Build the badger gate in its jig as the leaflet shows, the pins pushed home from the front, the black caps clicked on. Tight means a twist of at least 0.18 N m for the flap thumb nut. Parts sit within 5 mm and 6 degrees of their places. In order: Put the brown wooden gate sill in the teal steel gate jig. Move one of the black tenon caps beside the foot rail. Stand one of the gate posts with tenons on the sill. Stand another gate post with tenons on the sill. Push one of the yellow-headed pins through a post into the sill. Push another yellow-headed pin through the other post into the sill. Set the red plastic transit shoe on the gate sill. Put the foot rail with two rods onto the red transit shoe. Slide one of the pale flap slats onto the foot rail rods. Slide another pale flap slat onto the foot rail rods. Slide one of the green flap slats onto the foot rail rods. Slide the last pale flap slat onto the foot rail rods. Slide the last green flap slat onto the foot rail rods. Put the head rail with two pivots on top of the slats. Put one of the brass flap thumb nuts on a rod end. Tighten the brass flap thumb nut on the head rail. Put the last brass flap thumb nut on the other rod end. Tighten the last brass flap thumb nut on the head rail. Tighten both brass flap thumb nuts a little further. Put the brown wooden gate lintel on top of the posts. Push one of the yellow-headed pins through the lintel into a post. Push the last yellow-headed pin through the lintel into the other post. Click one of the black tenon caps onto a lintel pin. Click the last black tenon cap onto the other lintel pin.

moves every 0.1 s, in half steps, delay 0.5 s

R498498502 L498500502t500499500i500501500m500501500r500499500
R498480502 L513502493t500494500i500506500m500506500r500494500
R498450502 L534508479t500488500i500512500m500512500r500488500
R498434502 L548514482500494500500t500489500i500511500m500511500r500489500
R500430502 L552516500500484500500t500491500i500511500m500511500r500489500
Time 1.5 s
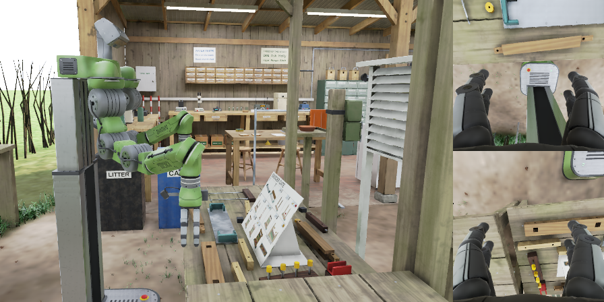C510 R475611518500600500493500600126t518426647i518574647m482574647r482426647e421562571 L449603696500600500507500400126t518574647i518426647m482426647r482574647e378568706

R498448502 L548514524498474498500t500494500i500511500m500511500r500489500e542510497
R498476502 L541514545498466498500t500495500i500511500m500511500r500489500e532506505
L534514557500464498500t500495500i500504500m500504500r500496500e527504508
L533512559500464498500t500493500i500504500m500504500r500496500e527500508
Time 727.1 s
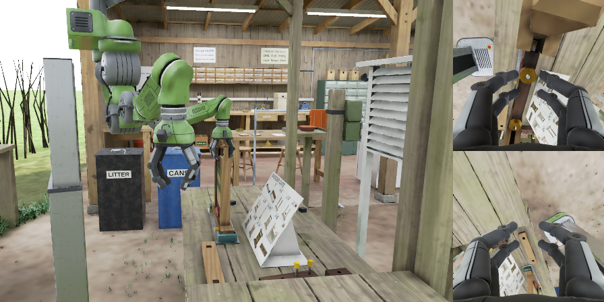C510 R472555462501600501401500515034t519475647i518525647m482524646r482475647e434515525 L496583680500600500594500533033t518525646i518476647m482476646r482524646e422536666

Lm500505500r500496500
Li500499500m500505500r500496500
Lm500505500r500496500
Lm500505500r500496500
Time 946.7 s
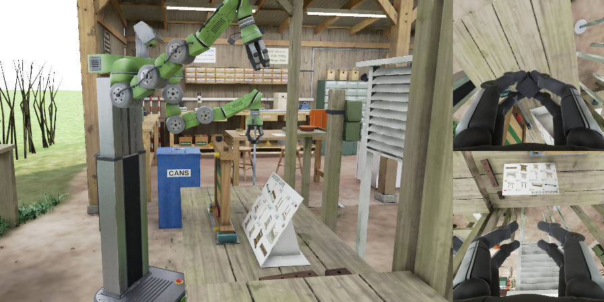C510 R534479609536593507486499599031t518476647i518523647m482524646r482476647e455465631 L541577776500600500597500477004t519509645i518489645m482491646r482512645e470539761

L498470400497510480500i503546462m503546460r503454461
L500472396497510480500i503546462m503546460r503454461
L498476396497510480500i503546462m503546460r503454461
L494476396495510480500i503546462m503546460r503453461
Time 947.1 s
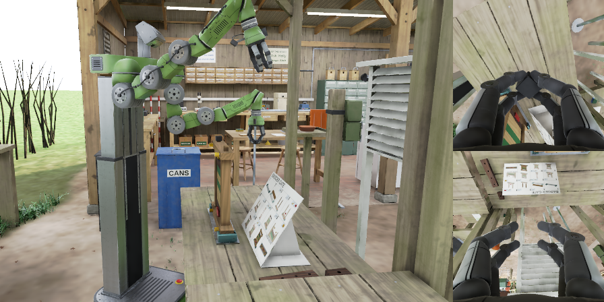C510 R536480608535593507486498599031t518476647i518523647m482524646r482476647e455465631 L544576770503600500597497475004t519510645i518489645m482491646r482512645e469540760

L488476400495510482500i503546462m503546460r503453461
L484478401495510486500i503546462m503546460r503453461
L482480399496510490500i503546462m503546460r503453461
R494500502 L478480399496510494500i503546462m503546460r503453461
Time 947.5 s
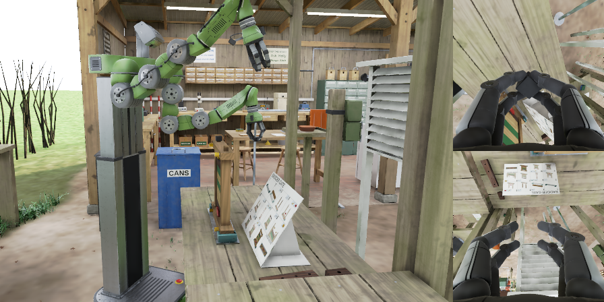C510 R535479608536593507486498599031t518476647i518523647m482524646r482476647e455465631 L543569750519598498593481468004t519510645i518489645m482491646r482512645e464546752

L476482399498510498500t496471483i503546462m503546460r503453461
L474484399498510500500i504546462m503546460r503453461
L470484401498508502500i504546462m503546460r504453461
L464484403498508504500t496471482i504546462m503546460r504453461
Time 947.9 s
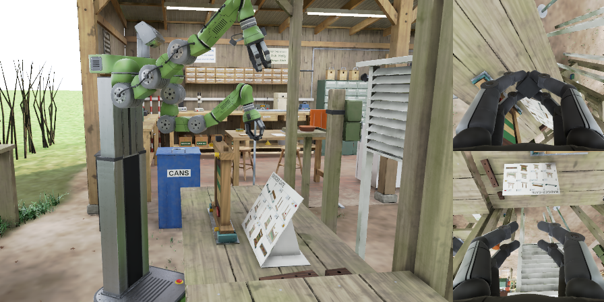C510 R535480608536593507486498599031t518476647i518523647m482524646r482476647e455465631 L542565727531595493587468462004t519510645i518489645m482491646r482512645e461550745

L462484403500508508500i504546462m504546460r504453461
L460486403502508510500i504546462m504546460r504453461
L456486406504508512500i504546462m504546460r504453461
L454486406505508514500i504546462m504546460r504453461
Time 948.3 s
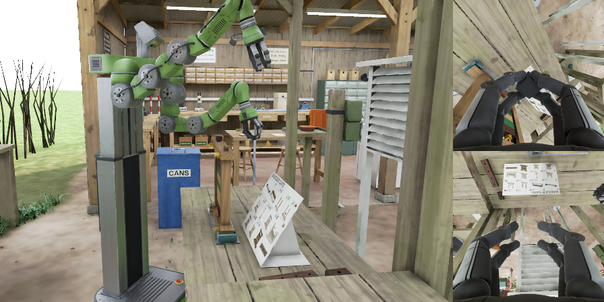C510 R535480608536593507486498599031t518476647i518523647m482524646r482476647e455465631 L537561704533594490583466456004t519510645i518489645m482491646r482512646e460549737

L454486408505508514500i504546462m504546460r504453461
L452488408505506514500i504546462m504546460r504453461e506446448
L449488410505506516500i504546462m504546460r504453461e504442446
L447490410505506516500i504546462m504546460r504453461e508448440
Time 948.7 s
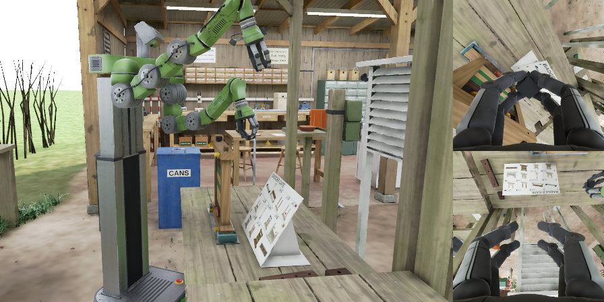C510 R535479608536593507486498599031t518476647i518523647m482524646r482476647e455465631 L529558683527596489582471451004t519510645i518489645m482491646r482512646e461543727

L449494414507508516500i504546462m504546460r504453461
L451496420507512514500i504546462m504546460r504453461
L457498434504518512500i504546462m504546460r504453461
L466502453502520510500i504546462m504546460r504453461
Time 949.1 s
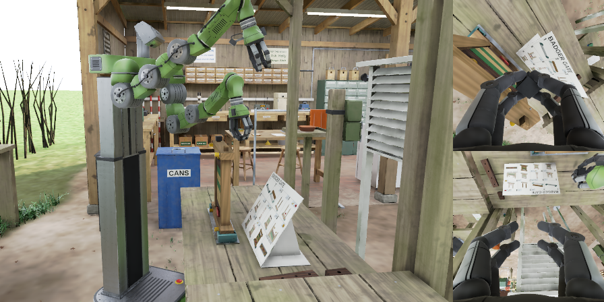C510 R536479608536593507486498599031t518476647i518523647m482524646r482476647e455465631 L518556662516598493582483446004t519510645i518489645m482491646r482512646e461532715

L479502475500516506500i504546462m504546460r504453461
L492500494i504546462m504546460r504453461
Li504546462m504546460r504453461
Li504546462m504546460r504453461
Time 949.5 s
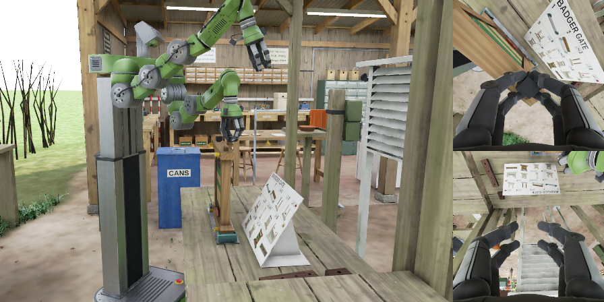C510 R535480608536593507486498599031t518476647i518523647m482524646r482476647e455465631 L507555642504600499580496440004t519510645i518489645m482491646r482512646e462521702

Li504546462m504546460r504453461
Li504546462m504546460r504453461
Li504546462m504546460r504453461
L498498506i504546462m504546460r504453461
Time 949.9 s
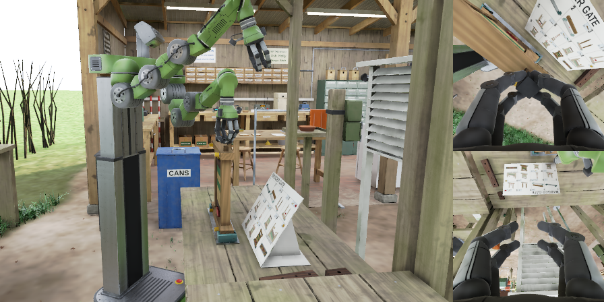C510 R535480608536593507486498599031t518476647i518523647m482524646r482476647e455465631 L501555635500600501573501432004t519510645i518489645m482491646r482512646e462518697

Li504546462m504546460r504453461
Li504546462m504546460r504453461
Li504546462m504546460r504453461
Li504546462m504546460r504453461
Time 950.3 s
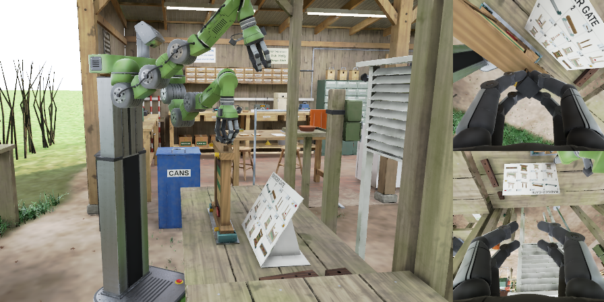C510 R535479608536593507486498599031t518476647i518523647m482524646r482476647e455465631 L502555635500600500573501432004t519510645i518489645m482491646r482512646e462518697

L498500504500502500500i504546462m504546460r504453461
L494504506500504500500i504546462m504546460r504453461
L492510510500508500500i504546462m504546460r504453461
L494514508i504546462m504546460r504453461
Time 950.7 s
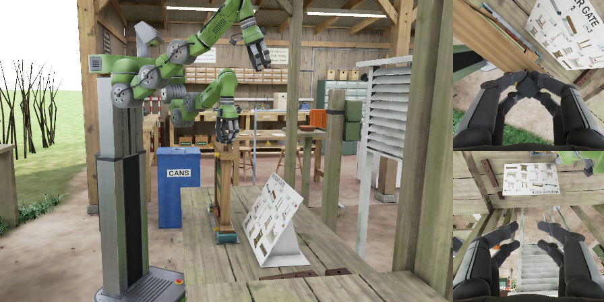C510 R535480608536593507486498599031t518476647i518523647m482524646r482476647e455465631 L502555636500600500573500432004t519510645i518489645m482491646r482512646e462518697

L496514506i504546462m504546460r504453461
L498514504i504546462m504546460r504453461
L498508502i504546462m504546460r504453461
L498506504i504546462m504546460r504453460
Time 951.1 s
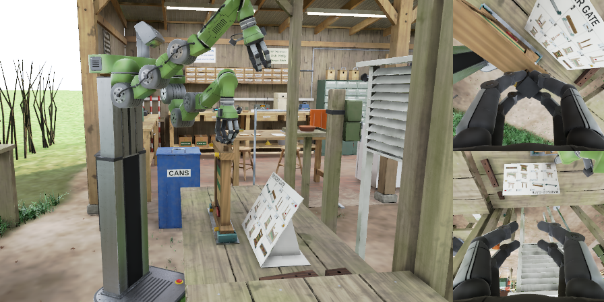C510 R535480608536593507486498599031t518476647i518523647m482524646r482476647e455465631 L501556636500600500572501431004t519510645i518489645m482491646r482512646e462518697

Li504546462m504546460r504453460
Li504546462m504546460r504453460
Li504546462m504546460r504453460
Li504546462m504546460r504453460
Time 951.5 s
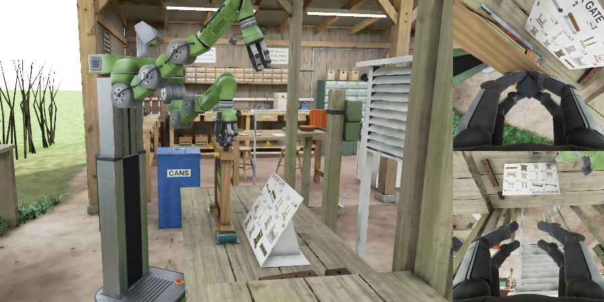C510 R535479608536593507486498599031t518476647i518523647m482524646r482476647e455465631 L501559636500600500570500429004t519510645i518489645m482491646r482512645e461521698

Li504546462m504546460r504453460
L498498504i504546462m504546460r504453460
L498490504i505546462m504546460r504453460
L498484504i505546462m504546460r504453460
L498480504500500498500i505546462m504546460r504453460
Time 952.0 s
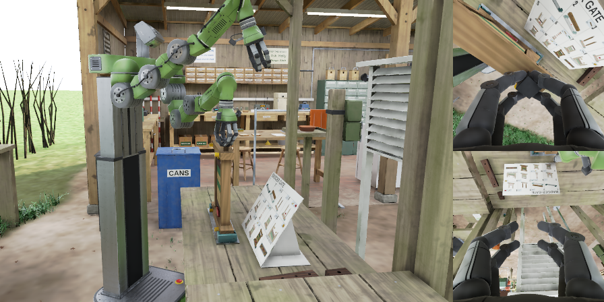C510 R535480608536593507486498599031t518476647i518523647m482524646r482476647e455465631 L501559636500600500570500429004t519510645i518489645m482491646r482512645e461521698

L498486504i505546462m504546460r504453460
Li505546462m504546460r505453460
Li505546462m505546460r505453460
Li505546462m505546460r505453460
L498500504i505546462m505546460r505453460
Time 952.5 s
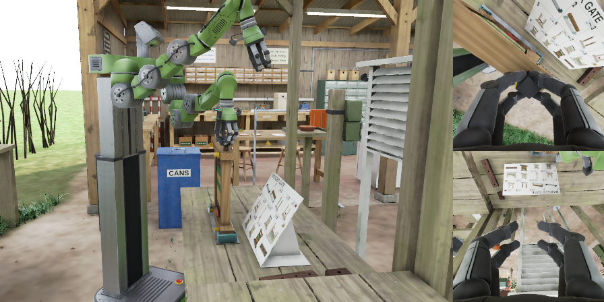C510 R536480608536593507486498599031t518476647i518523647m482524646r482476647e455465631 L501557636500600500570501429004t519510645i518489645m482491646r482512645e461520698

L498506504498498500500i505546462m505546460r505453460
L498510502498494500500i505546462m505546460r505453460
L498512502i505546462m505546460r505453460
L498512504i505546462m505546460r505453460
L498510504i505546462m505546460r505453460
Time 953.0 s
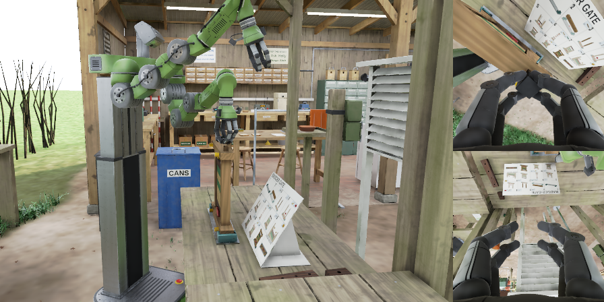C510 R535479608536593507486498599031t518476647i518523647m482524646r482476647e455465631 L501556637500600501570500429004t519510645i518489645m482491646r482512645e461518698

L498506504i505546462m505546460r505453460
Li505546462m505546460r505453460
Li505546462m505546460r505453460
Li505546462m505546460r505453460
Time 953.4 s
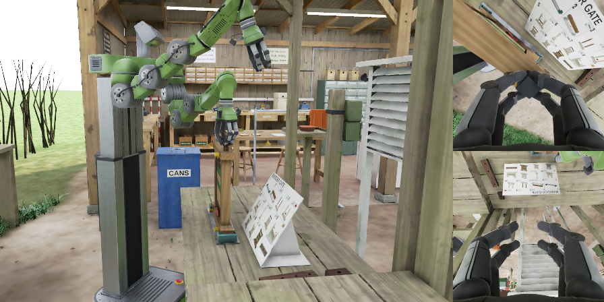C510 R535480608536593507486498599031t518476647i518523647m482524646r482476647e455465631 L501558636500600500572500431004t519510645i518489645m482491646r482512645e461521698

Li505546462m505546460r505453460
Li505546462m505546460r505453460
Li505546462m505546460r505453460
L500502504i505546462m505546460r505453460
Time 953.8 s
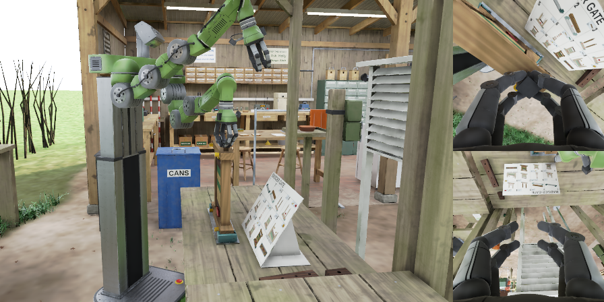C510 R535480608536593507486498599031t518476647i518523647m482524646r482476647e455465631 L501560636500600500572500431004t519510645i518489645m482491646r482512645e461522698

L498510504i505546462m505546460r505453460
L498516504i505546462m505546460r505453460
L498516502i505546462m505546460r505453460
L498518504i505546462m505546460r505453460
L498522504i505546462m505546460r505453460
L500526504i505546462m505546460r505453460
L500530504t499467477i500545464m500545462r500454464
L500532504
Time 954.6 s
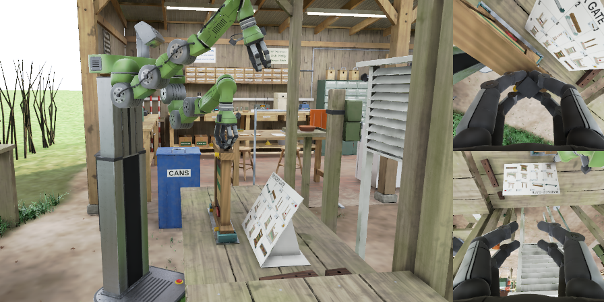C510 R535479608536593507486498599031t518476647i518523647m482524646r482476647e455465631 L501561636500600500572500431004t519510645i518489645m482491646r482512645e461524698

hold
hold
hold
hold
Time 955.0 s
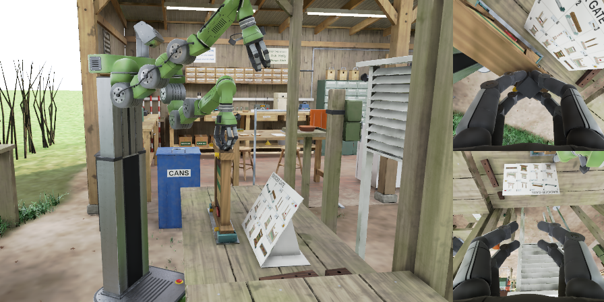C510 R535479608536593507486498599031t518476647i518523647m482524646r482476647e455465631 L501562636500600499572499431004t519510645i518490645m482491645r482512645e461526698

L500528504
L500524504
L500518504
L500510504
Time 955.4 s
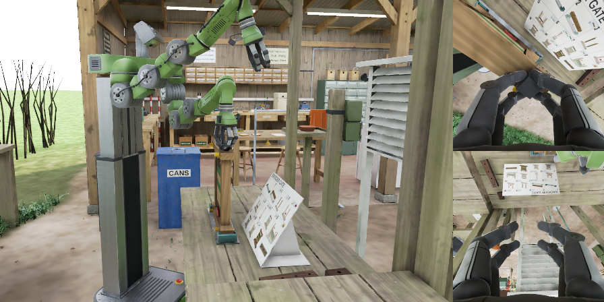C510 R535479608536593507486498599031t518476647i518523647m482524646r482476647e455465631 L501562636500600499572499430004t521509645i518489645m482491645r482512645e462526698

L500502504
L498496504
L498490504
L498488504
hold
L496488504
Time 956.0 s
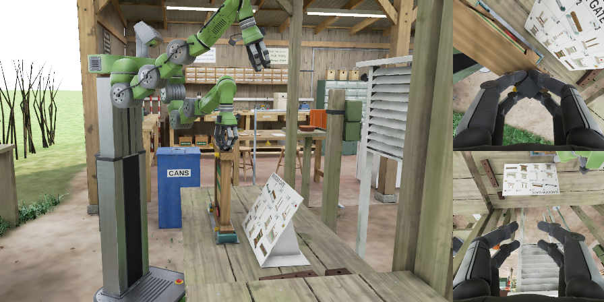C510 R535480608536593507486498599031t518476647i518523647m482524646r482476647e455465631 L501562636500600500572500430004t521509645i518489645m482491645r482512645e462525698

hold
hold
L498492502
L498496502
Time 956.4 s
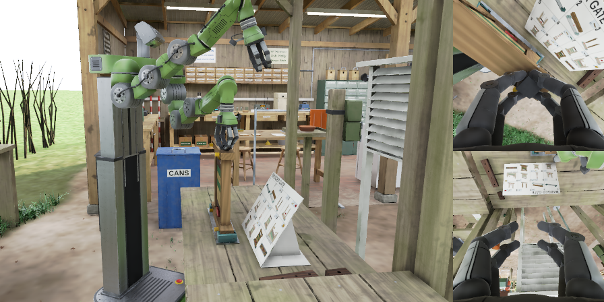C510 R536480608536593507486498599031t518476647i518523647m482524646r482476647e455465631 L501562636499600500572501431004t521509645i518489645m482491646r482512645e461524698

L498498504
L498500504
L498502504
L498500504
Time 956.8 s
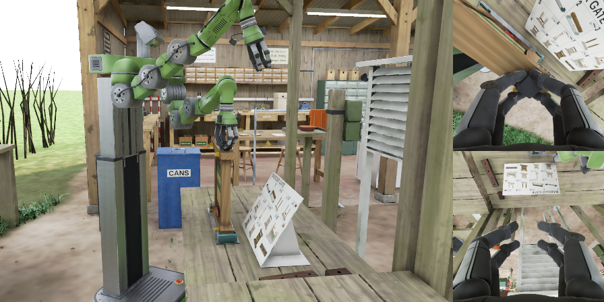C510 R536479608536593507486498599031t518476647i518523647m482524646r482476647e455465631 L501562636499600500572500431004t521509645i518489645m482491646r482512646e461524698

hold
hold
Rt500495500i500506500m500505500r500495500 Lt499483491i500527486m500527485r500473486
Rt500489500i500512500m500511500r500489500 Lt500500501i500501500m500501500r500499500
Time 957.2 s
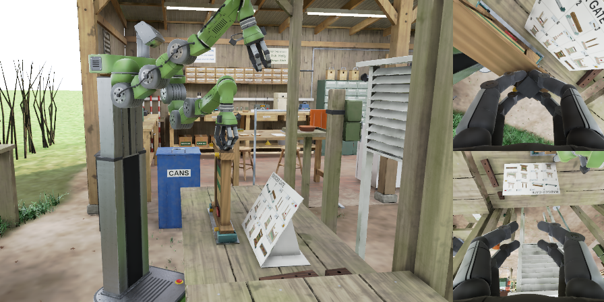C510 R535479608536593507486498599031t518476647i518523647m482524646r482476647e455465631 L501562636500600500572500431004t521509645i518489645m482491646r482512646e461525698

Rt500485500i500516500m500516500r500484500 Lt500501500i500499500m500499500r500501500
Rt500483500i500518500m500518500r500482500 Lt500501500i500499500m500499500r500501500
Rt500486500i500515500m500515500r500485500 Lt500501499i500499499m500499499r500501499
Lt499502499i500498499m500498499r500502499
Lt498510500i500491500m500488500r500509500
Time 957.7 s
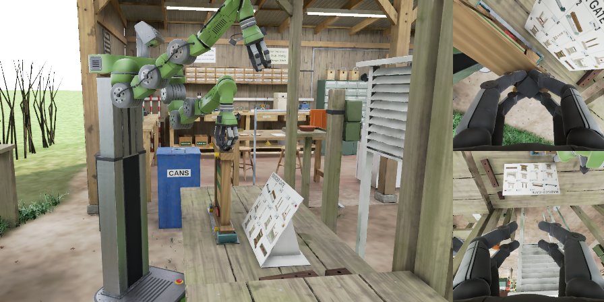C510 R535480608536593507486498599036t518473647i518526647m482526646r482474647e455465631 L501562636500600500572500431004t521509645i518489646m482491646r482512646e461525698

Lt498519501i500483501m500480501r500516501
Lt498521501i500480501m500476500r500519501
Lt499519500i500481500m500480500r500518500
Lt500516500i500483500m500483500r500517500
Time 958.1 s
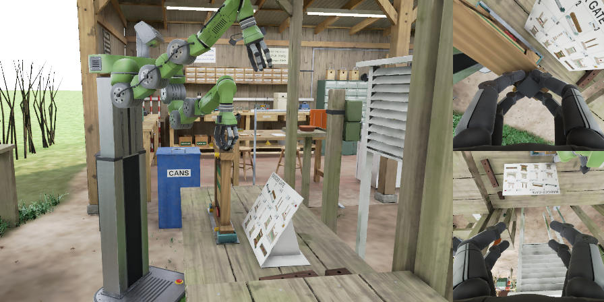C510 R535480608536593507486498599075t518454647i518545647m482545647r482454647e455465631 L501562636500600500572500431010t521512645i518486646m482489646r482515646e461525698

Lt500512500i500486500m500487500r500514500
Lm500492500
hold
hold
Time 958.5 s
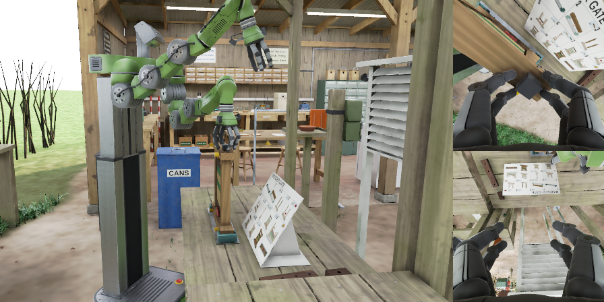C510 R535480608536593507486498599080t518452647i518548647m482548647r482452647e455465631 L501563636500600500572500431048t519533646i518469646m482468646r482532647e461525698

hold
L498490504
L498472504
L498450504
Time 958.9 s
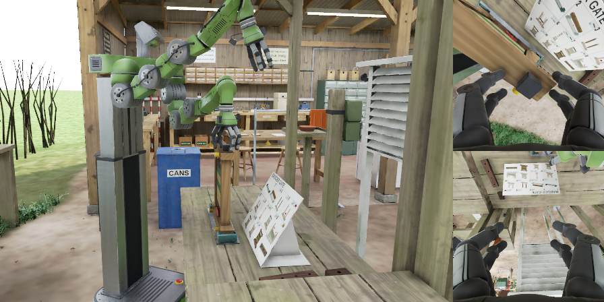C510 R535480608536593507486498599080t518452647i518548647m482548647r482452647e455465631 L501563636500600500572500431078t518547646i518453646m482453646r482547647e461525698

L500428506
L515442525500500502500
L538486555
L553524578
L557536590502500502500
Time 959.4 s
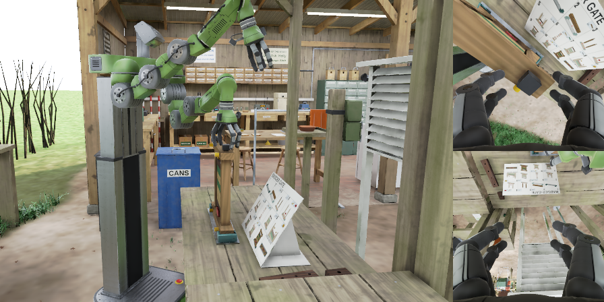C510 R535480608536593507486498599080t518452647i518548647m482548647r482452647e455465631 L501559636500600500572500431079t518547646i518453646m482452646r482548647e461523698

L556534592e524538545
L552532594
L550532594
L548528596
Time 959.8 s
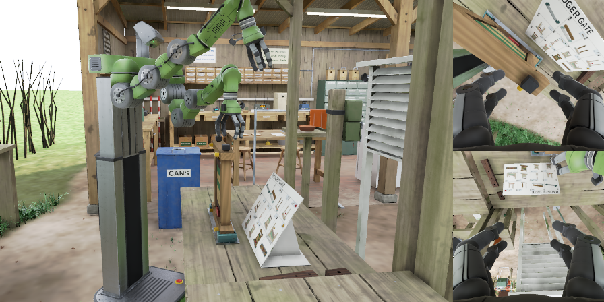C510 R535480607536593507486498599080t518452647i518548647m482548647r482452647e455465631 L507551644499600500572501431079t518547646i518453646m482452646r482548647e463514701

L546524598
L546522598500500498500
L544522600e514528544
L542520602e516526543
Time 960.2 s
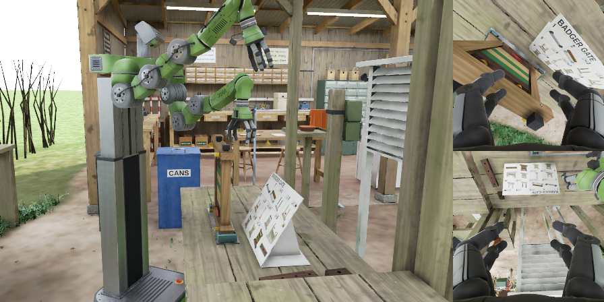C510 R536479608536593507486498599080t518452647i518548647m482548647r482452647e455465631 L519559663498600500572501431079t518547646i518453646m482452646r482548647e467522712

L538518603
L534516605
L530514605
L528512607500500498500
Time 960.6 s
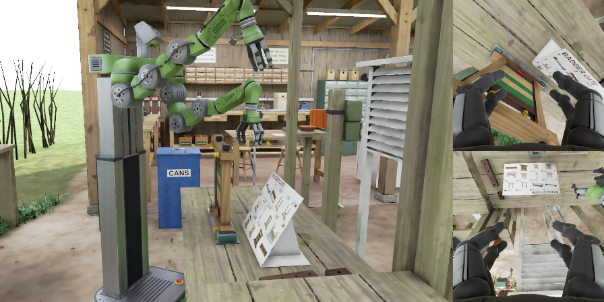C510 R535479608536593507486498599080t518452647i518548647m482548647r482452647e455465631 L530565684499600500572501431079t518547646i518453646m482452646r482548647e469527723

L526512607e514516542
L524512607e518516539
L524512607
L522512607
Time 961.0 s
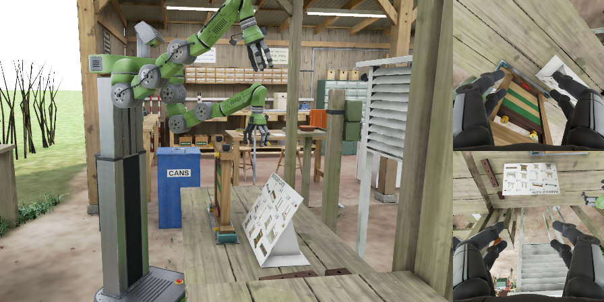C510 R536479608536593507486498599080t518452647i518548647m482548647r482452647e455465631 L539569707499600500572501431079t518547646i518453646m482452646r482548647e472531733

L522512607
L522510607
L520510607
L520510607
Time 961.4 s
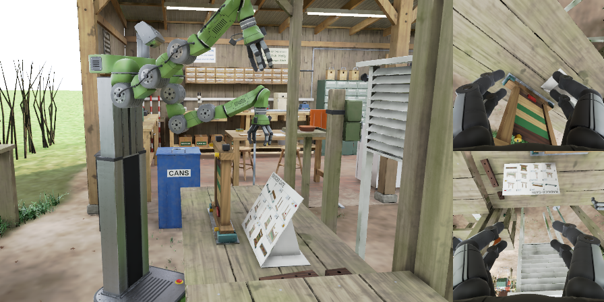C510 R535479608536593507486498599080t518452647i518548647m482548647r482452647e455465631 L546572730499600499572500431079t518547646i518453646m482452646r482548647e474534743

L518510599
L515508587
L508504560
L501500524
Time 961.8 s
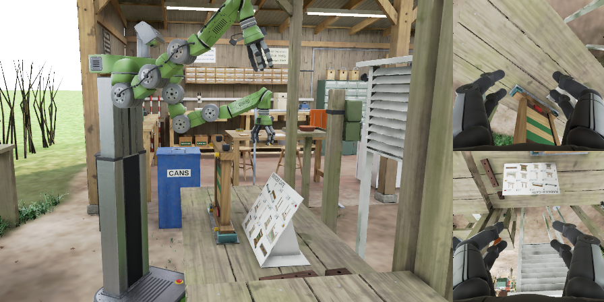C510 R536479608536593507486498599080t518452647i518548647m482548647r482452647e455465631 L552575754499600499572500431079t518547646i518453646m482452646r482548647e478535752

L498498502
hold
hold
hold
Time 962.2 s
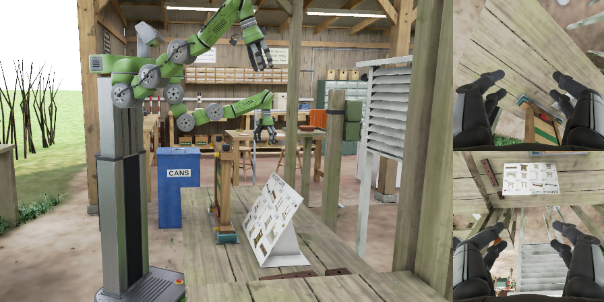C510 R536479608536593507486498599080t518452647i518548647m482548647r482452647e455465631 L557577775499600499572500431079t518547646i518453646m482452646r482548647e483534762

hold
L496498498
L494498496
hold
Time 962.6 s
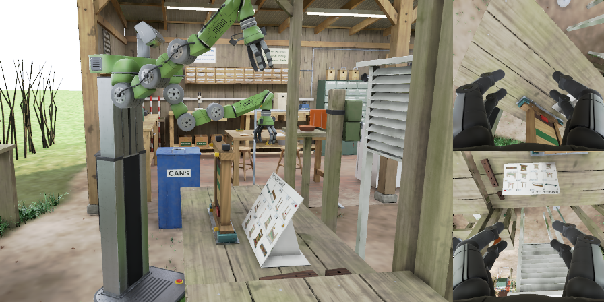C510 R536479608536593507486498599080t518452647i518548647m482548647r482452647e455465631 L557577776500600500572500431079t518547646i518453646m482452646r482548647e483534763

hold
hold
hold
L498498500
hold
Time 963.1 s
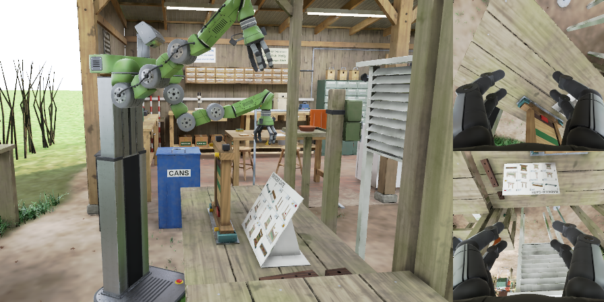C510 R536479608536593507486498599080t518452647i518548647m482548647r482452647e455465631 L557577776500600500572500431079t518547646i518453646m482452646r482548647e483534763

hold
hold
hold
hold
hold
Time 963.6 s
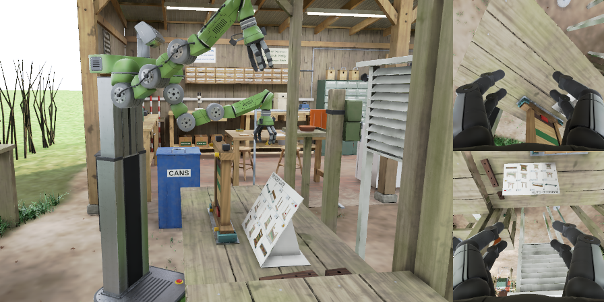C510 R536479608536593507486498599080t518452647i518548647m482548647r482452647e455465631 L557577776500600500572500431079t518547646i518453646m482452646r482548647e483534763

hold
hold
hold
hold
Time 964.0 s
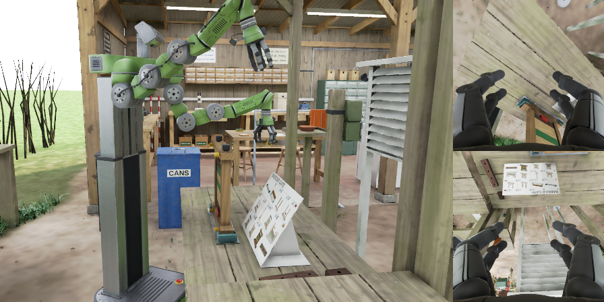C510 R536479608536593507486498599080t518452647i518548647m482548647r482452647e455465631 L557577776500600500572500431079t518547646i518453646m482452646r482548647e483534763

hold
hold
hold
hold
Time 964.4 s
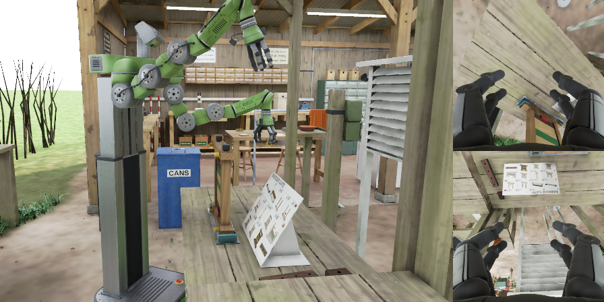C510 R536479608536593507486498599080t518452647i518548647m482548647r482452647e455465631 L557577776500600500572500431079t518547646i518453646m482452646r482548647e483534763

done
